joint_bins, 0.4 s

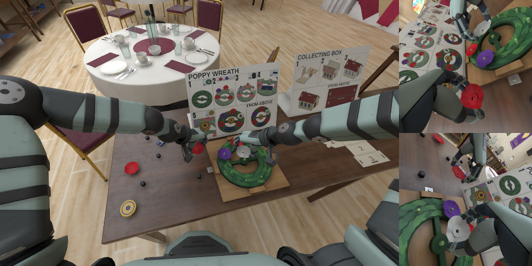R joints 146 28 1 126 -10 -1 -66, 440 -190 87, 0 0 -100, 68 74 0, 50, tips 13 7 105, 20 69 106, 5 71 105, -8 36 48. L joints 120 18 52 112 26 8 -50, 468 -12 81, 1 0 -100, -63 78 0, 50, tips 13 -7 105, 20 -70 105, 5 -70 105, -8 -36 48. Torso joints 677. Base. Camera 130 -5 604, 62 -3 -79, -5 -100 0

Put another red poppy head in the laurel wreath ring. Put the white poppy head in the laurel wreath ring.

126 141 118 111 141 139 158 112 128 128 128 128 128 128 128 128 128 128 128 128 125 86 148 127 130 132 139 113 128 128 128 128 128 128 128 128 128 128 128 128 128 128 128 128
